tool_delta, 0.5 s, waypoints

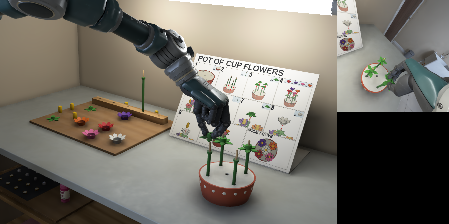R 116 367 885, 5 100 -1, 93 -5 -37, 7, tips 15 34 124, 23 55 125, 6 57 125, -11 43 56, -22 42 51. Base. Camera 543, 1 34 94, 100 -3 0

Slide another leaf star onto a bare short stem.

R499500513499500502493t501507498i499495498m500497498r500500500l501499501
